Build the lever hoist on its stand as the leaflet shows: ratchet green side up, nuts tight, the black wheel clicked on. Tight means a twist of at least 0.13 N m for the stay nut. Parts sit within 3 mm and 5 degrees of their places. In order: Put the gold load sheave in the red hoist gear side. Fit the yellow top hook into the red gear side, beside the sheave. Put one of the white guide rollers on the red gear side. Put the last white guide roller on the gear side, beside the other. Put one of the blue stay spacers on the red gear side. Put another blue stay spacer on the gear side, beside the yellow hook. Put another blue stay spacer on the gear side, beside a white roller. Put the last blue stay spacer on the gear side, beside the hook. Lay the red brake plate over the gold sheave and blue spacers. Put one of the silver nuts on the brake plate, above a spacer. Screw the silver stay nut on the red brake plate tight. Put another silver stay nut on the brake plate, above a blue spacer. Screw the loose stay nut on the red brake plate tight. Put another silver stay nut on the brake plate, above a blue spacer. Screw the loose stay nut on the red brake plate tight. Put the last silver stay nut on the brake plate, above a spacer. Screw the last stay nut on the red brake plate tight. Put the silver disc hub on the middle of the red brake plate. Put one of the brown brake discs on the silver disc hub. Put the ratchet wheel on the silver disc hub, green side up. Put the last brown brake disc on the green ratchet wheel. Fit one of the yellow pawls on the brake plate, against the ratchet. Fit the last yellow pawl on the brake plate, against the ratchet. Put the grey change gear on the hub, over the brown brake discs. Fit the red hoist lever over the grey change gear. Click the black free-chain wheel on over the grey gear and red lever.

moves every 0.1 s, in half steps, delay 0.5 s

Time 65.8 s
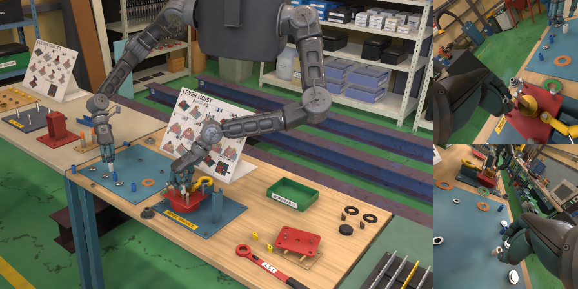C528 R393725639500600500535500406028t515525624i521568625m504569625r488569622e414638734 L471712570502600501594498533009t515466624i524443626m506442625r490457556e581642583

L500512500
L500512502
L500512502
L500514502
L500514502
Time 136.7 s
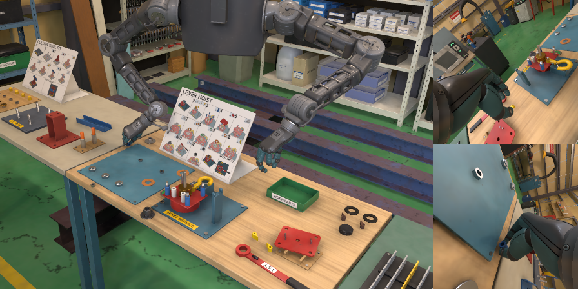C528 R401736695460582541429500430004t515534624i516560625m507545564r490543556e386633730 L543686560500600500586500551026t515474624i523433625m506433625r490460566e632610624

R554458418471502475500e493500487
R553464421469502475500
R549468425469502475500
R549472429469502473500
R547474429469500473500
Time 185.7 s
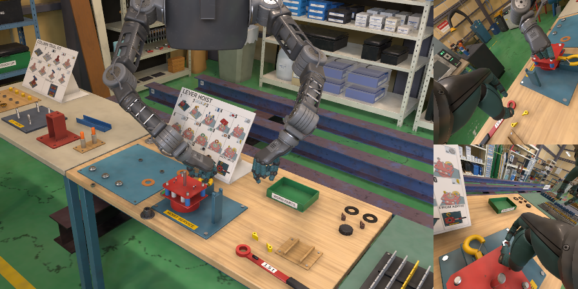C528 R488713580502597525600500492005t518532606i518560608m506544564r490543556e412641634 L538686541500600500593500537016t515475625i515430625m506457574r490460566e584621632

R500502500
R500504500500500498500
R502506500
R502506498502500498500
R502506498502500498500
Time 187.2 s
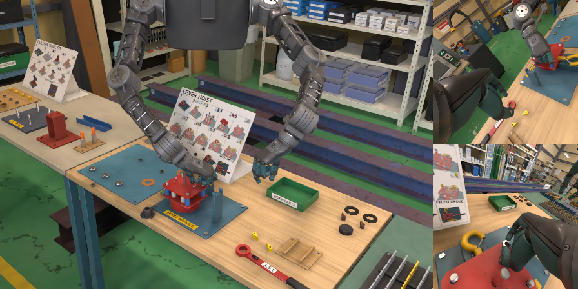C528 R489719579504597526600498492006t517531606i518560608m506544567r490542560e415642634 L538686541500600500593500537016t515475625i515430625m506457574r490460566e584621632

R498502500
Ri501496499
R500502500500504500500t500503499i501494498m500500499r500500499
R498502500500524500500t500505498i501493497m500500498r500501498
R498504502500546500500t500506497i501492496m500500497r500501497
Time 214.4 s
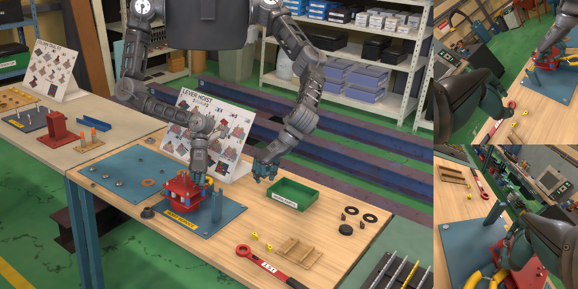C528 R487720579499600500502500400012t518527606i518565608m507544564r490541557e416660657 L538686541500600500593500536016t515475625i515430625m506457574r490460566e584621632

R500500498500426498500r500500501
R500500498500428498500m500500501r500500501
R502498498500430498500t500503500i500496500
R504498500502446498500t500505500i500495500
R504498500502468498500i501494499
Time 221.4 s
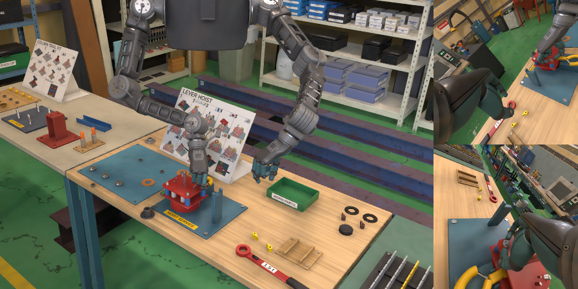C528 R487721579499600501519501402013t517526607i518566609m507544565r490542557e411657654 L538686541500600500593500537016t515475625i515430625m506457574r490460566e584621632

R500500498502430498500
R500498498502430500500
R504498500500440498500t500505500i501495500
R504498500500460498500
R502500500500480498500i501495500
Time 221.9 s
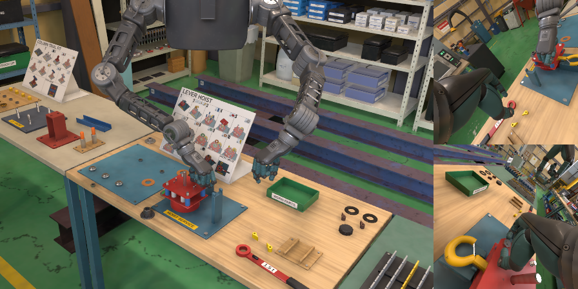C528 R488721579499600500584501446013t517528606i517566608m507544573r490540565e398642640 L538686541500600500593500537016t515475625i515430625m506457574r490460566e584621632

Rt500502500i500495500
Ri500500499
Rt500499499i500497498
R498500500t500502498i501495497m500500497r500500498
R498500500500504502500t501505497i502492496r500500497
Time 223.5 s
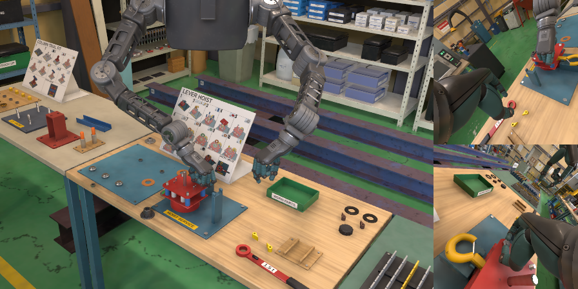C528 R488720578500600500582500443004t518533606i518561608m507544567r490540559e398641639 L539686541500600500593500537016t515475625i515430625m506457574r490460566e584621632

R498498500498616500500r499501499
R498498500498598502500
R498498500498566502500
R498498500500538502500t501505498i501493496
R498498500500512500500t500502499i500497498
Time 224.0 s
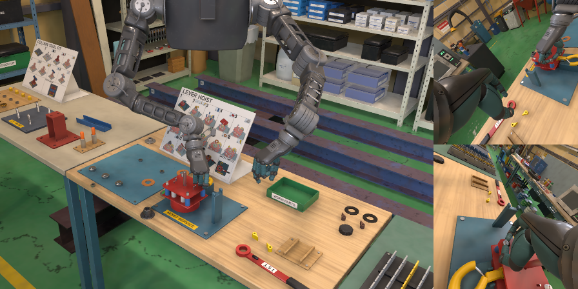C528 R487721579500600501514501401005t518533606i518561608m507545563r490542557e409656653 L538686541500600500593500537016t515475625i515430625m506457574r490460566e584621632

R498500500500492500500t500499500i500501500
R498500498498452500500t500497501i500503500e445496495
R500502498500408500500t499495501i500505500
R498502498500380500500t499495501e380472481
R500500500500372500500t500497499i500503500
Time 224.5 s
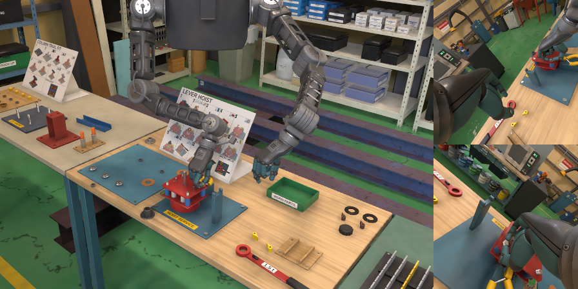C528 R487721580500600500445500416005t518532606i518560608m507545563r489543556e429661656 L539686541500600500593500537016t515475625i515430625m506457574r490460566e584621632

R500498500500380498500t500500499m500499504r501499504
R502498500500390498500i499501500m500500506r501498506
R502500500500400498500m500500506r500498506e450430438
R502500498502412498500m500500506r500499505
R498500496502424498500
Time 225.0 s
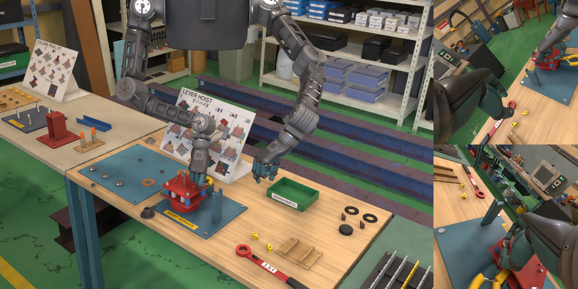C528 R487721579499600501493501400012t517528607i518565608m507545563r489543556e414658654 L538686541500600500593500536016t515475625i515430625m506457574r490460566e584621632

R500500498502430498500r500500502
R500500498500432498500
R502500498500432500500t500502500i500498500m499500502r500500502
R502498500502446498500t500505500i501495500
R504498502502466498500
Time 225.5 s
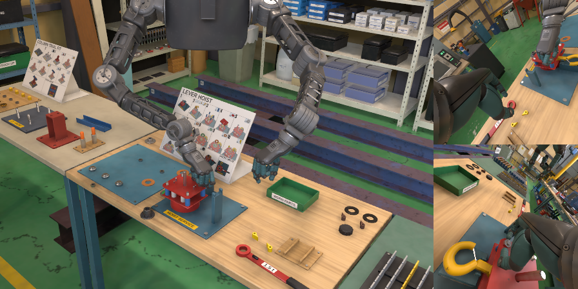C528 R488721579499600500575501434013t517527606i517566608m507544570r490540563e398643642 L538686541500600500593500537016t515475625i515430625m506457574r490460566e584621632

Ri501495500
R500500500500504500500t500502500i500500499
R498500500500526502500
R496502500500550502500t500499499i500497499r500500499e473506517
R498500500500562500500t501502498i501493498m500500497r500500497
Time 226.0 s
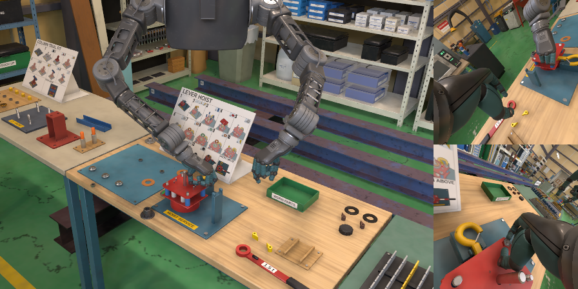C528 R488721578500600500599500485010t518529606i518564608m506544574r490540566e402636633 L538686541500600500593500537016t515475625i515430625m506457574r490460566e584621632

R498500502500566498500t501505497i502490496
R498500502500570500500m500500497r500500497
R498500504500574500500t500506498i501490496m500500497r500500497
R498500504500578500500m500500497r500500497
R498500502498590500500m501500497r500500497
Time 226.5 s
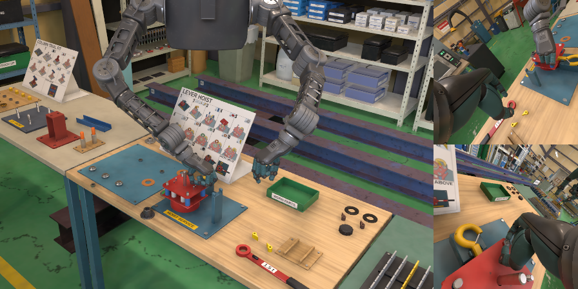C528 R488721578499600501597501474006t517532606i518563608m506544574r490540566e401636634 L538686541500600500593500537016t515475625i515430625m506457574r490460566e584621632

R498502502498608502500m501500497r500501497
R498500502500622500500m500500497e585566552
R498500502500626500500i502491495m500500497r500501498
R498500502498614502500
R500500502498592502500m500501498r500501498e595516509
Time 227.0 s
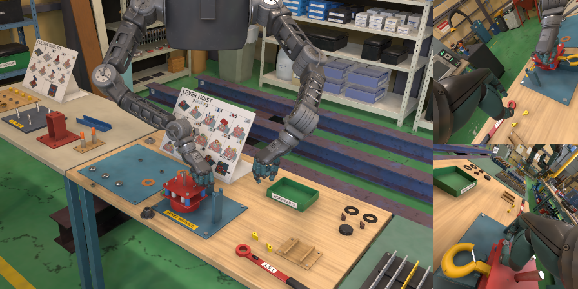C528 R488720579500600501564501423005t518533606i518561609m506544569r490540561e399645643 L538686541500600500593500537016t515475625i515430625m506457574r490460566e584621632

R500500502500564502500
R500500500500538502500i501492495r500501499
R500500500500514502500t500503499i500496498
R500500500500496500500t500499500i501500500m500499501r500499501
R500500498500460500500t500497500i500503500r500499501
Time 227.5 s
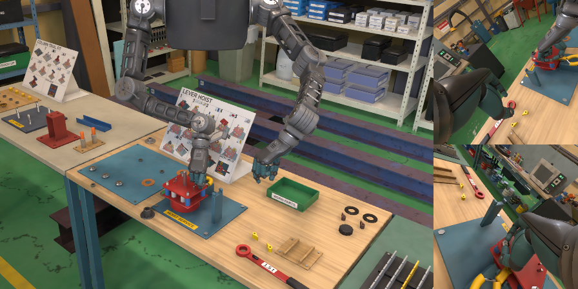C528 R487720579501600500472501404005t518532606i518560609m507544565r490542557e419660655 L538686541500600500593500537016t515475625i515430625m506457574r490460566e584621632

R498502498500416500500t500495500i500505500e413490494
R496502498500386502500t500495501i499506499m500500503r500499503
R498500500500374500500t500498500m500500506r500499505e383458473
R502500500500378498500i500501499m500500506r500499506
R500500500502386498500m500500506r500499505
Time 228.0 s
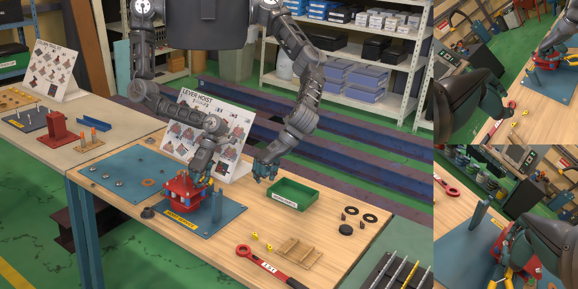C528 R487720580500600500446500416006t518532606i518560609m506545564r490543556e428660655 L538686541500600500593500537016t515475625i515430625m506457574r490460566e584621632

R500500500502396498500r500500504
R502498498500412498500m500500503
R500498498500426498500
R500500498502432500500r500500501
R500500496502432500500
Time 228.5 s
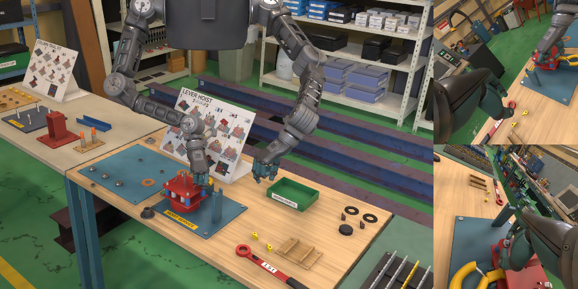C528 R487721579499600500531500405013t518527607i518567608m506544570r490541562e405653650 L538686541500600500593500537016t515475625i515430625m506457574r490460566e584621632

R502498496500432498500
R502498500500440498500t500505500i500495500
R502500502500460498500
R502500500502478500500i500495500
R500500500502490500500t500502500i500501500
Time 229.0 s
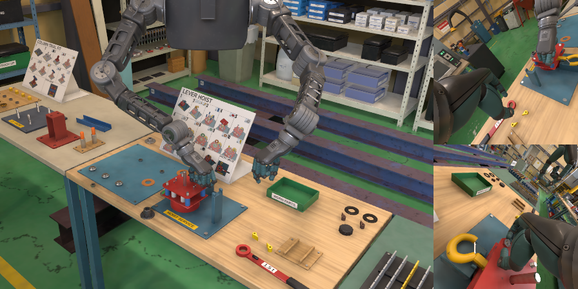C528 R487721579499600500587501451013t518527606i518566608m506544574r490541566e398639637 L538686541500600500593500537016t515475625i515430625m506457574r490460566e584621632

hold
Rt500502500
Rt500503500
Rt500503500
Rt500500499i500497499
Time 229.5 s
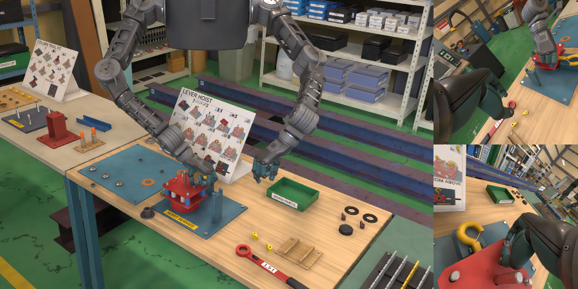C528 R488721579500600500600500491007t518532606i518563608m507544574r490540566e403636633 L538686541500600500593500537016t515475625i515430625m506457574r490460566e584621632

Rt501503497i501494497m500500497r500500497
R504500500t501506496i502492496
Ri501493497m500500497r500500497
Rm500500497r500500497
Rt500507497m500500497
Rm500500497r500500497
R500500500500502500500t500508497i501493497m500500497r500500497
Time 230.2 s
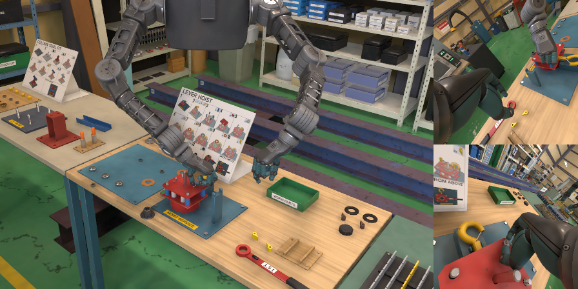C528 R488720579500600501600500492005t518534606i518563608m507544573r490541565e404636633 L538686541500600500593500537016t515475625i515430625m506457574r490460566e584621632

R500500500500512500500t501513494i502488494m500500497
R498502502500524500500t501516492i503485492m500500497r500501498
R498502502500530502500t501517491i503484491m500500497r500501498
R498502502500532502500m500501498
R500502502500534500500r500501499
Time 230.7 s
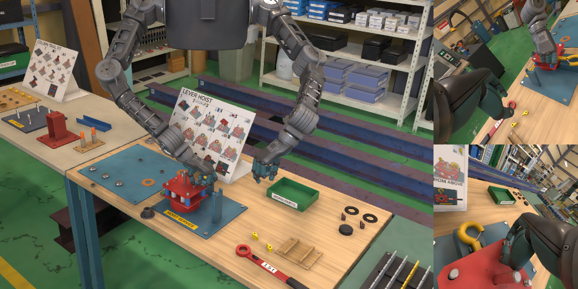C528 R488720578500600501600500492004t518534606i518562608m507544568r490541561e404636632 L538686541500600500593500537016t515475625i515430625m506457574r490460566e584621632

R500502504500534500500t502516491m500501499e484498506
R500502504500534500500
R502502502500532500500
R502502502500532500500t505516490r500501499
R502502502500534500500
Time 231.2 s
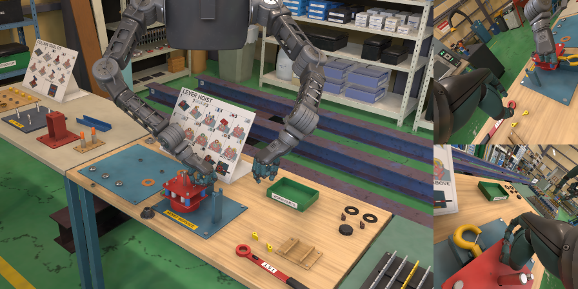C528 R488720578499600500596501474003t518535606i524561608m507544564r490542557e401636633 L538686541500600500593500537016t515475625i515430625m506457574r490460566e584621632

R502502502500534500500
R502502502500534500500
R502502502500532500500t505517491i496484490
R502502502500534500500
R500500500500534500500
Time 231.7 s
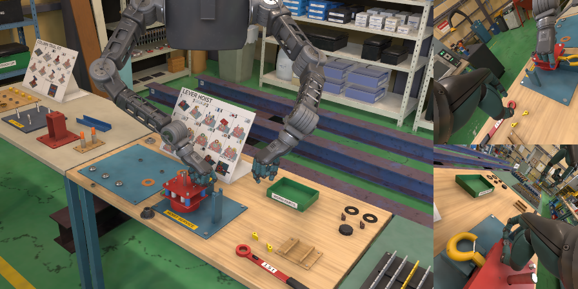C528 R487720579500600500585500447003t516535606i526561608m507545563r490543556e398637636 L538686541500600500593500537016t515475625i515430625m506457574r490460566e584621632

R498502500498534500500i503485491
R500502500498534502500e514520517
R500502500500534502500
R500502500500534500500
R500502500500534500500
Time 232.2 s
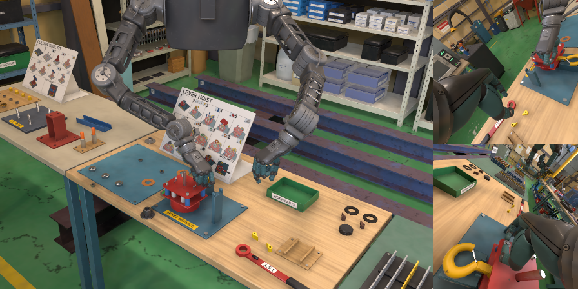C528 R488720579500600501566500425004t519534607i518562608m507545563r490543555e398644642 L538686541500600500593500537016t515475625i515430625m506457574r490460566e584621632

R500502500500532500500
R500500500500532500500
R500500500500534500500
R500500500500534500500
R500500500500534500500
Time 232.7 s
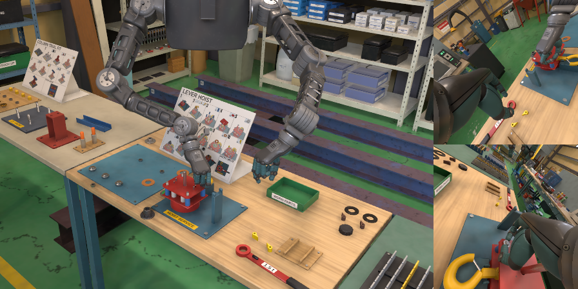C528 R488720579500600500541500409004t520534607i518562608m507545563r490543555e402649647 L538686541500600500593500537016t515475625i515430625m506457574r490460566e584621632

R500500500500532502500
R500500500500526502500
R500500500500518500500
R498500500500514500500
R498500500500512500500e508500497
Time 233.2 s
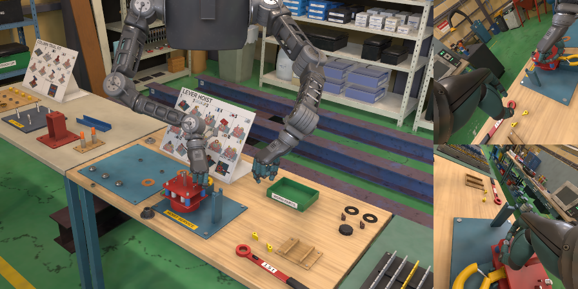C528 R488720579500600500514500401004t519534607i518562608m507545563r490543555e407654650 L538686541500600500593500537016t515475625i515430625m506457574r490460566e584621632

R498500500500512500500
R498500500500512500500
R498500500500518500500
R500500500500526500500
R500500500500524500500
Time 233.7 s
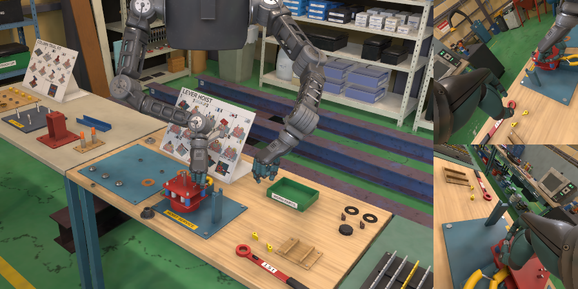C528 R488721579500600500493500400004t519534607i518562608m507545563r490543555e413657652 L538686541500600500593500537016t515475625i515430625m506457574r490460566e584621632

R498500500500518502500
R498500500500514502500
R498500500500512500500
R498500500500512500500
R498500500500512500500
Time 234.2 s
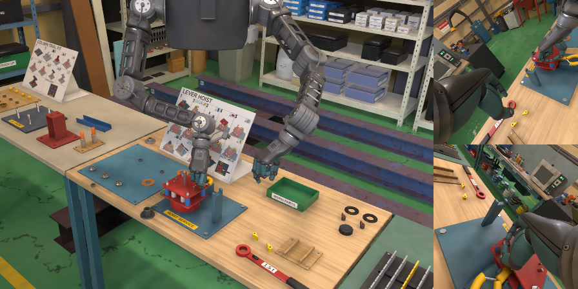C528 R488721579500600501479501402004t519534607i518562608m507545563r490543555e416657652 L538686541500600500593500537016t515475625i515430625m506457574r490460566e584621632

R498500500500512500500
R498500500500512500500
R498500500500512500500
R498500500500498500500
hold
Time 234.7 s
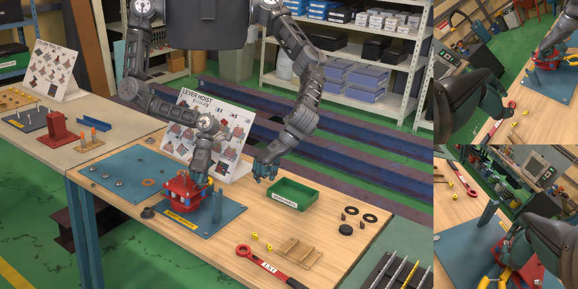C528 R488721580500600500467500406004t518534607i518562608m507545563r490543555e420658653 L538686541500600500593500537016t515475625i515430625m506457574r490460566e584621632

hold
hold
hold
R500500500500512500500
R500498500498524500500
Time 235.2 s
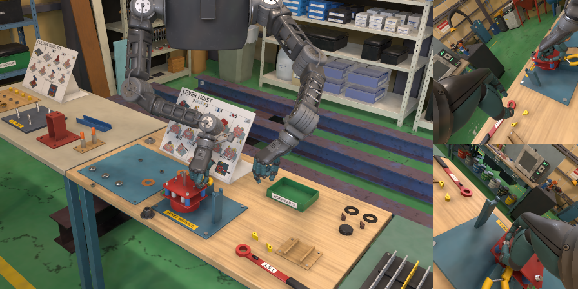C528 R488721580500600500461501408004t518534607i518562608m507545563r490543555e422659653 L539686541500600500593500537016t515475625i515430625m506457574r490460566e584621632

R500498500498520500500
hold
R498498500500502500500
hold
hold
R498498500500514500500
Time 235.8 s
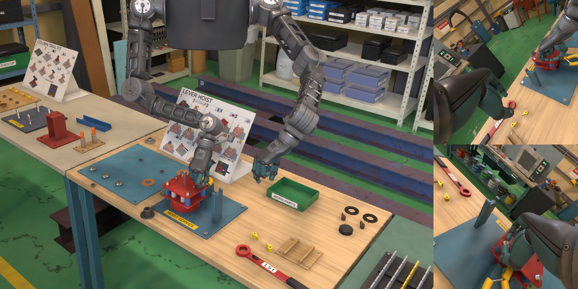C528 R488721580500600500456500410004t518534607i518562608m507545563r490543555e424659654 L538686541500600500593500537016t515475625i515430625m506457574r490460566e584621632

R498498500500524500500
R498500500500520500500
R498500500
hold
hold
R498500500500514500500
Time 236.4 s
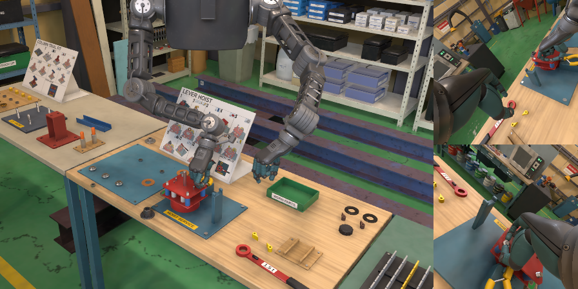C528 R488720580500600500451500413004t518534607i518562608m507545563r490543555e426659654 L538686541500600500593500537016t515475625i515430625m506457574r490460566e584621632

R498500500500524500500
R498500500500522500500
hold
hold
R498498500500492502500t504513492i502488493
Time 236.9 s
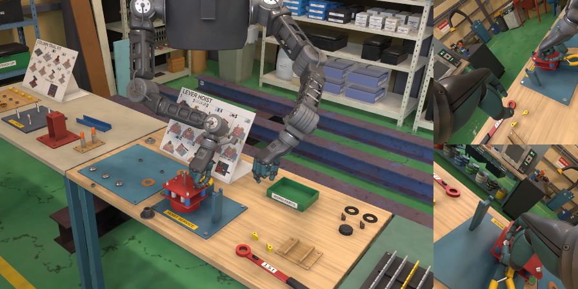C528 R488720580500600500444500417004t517534607i519562608m507545563r490543555e428659654 L539686541500600500593500537016t515475625i515430625m506457574r490460566e584621632

R498498500500484502500t501505498i500496498
R498498500500486500500t500499500i500501500
Rt499496502i499503500
Rt499494501i500505500
hold
